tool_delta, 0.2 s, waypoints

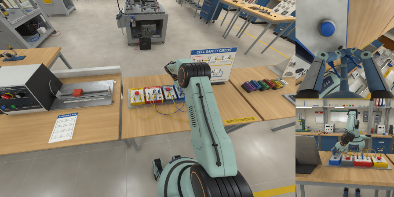R 319 642 525, 59 73 -34, 63 -68 -37, 3, tips 0 -7 142, 10 3 144, -11 3 144. Base. Camera 716, 0 81 58, 100 0 0

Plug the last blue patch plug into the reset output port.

R500498501500500500497t500504497i485494492m514495492 B500500500
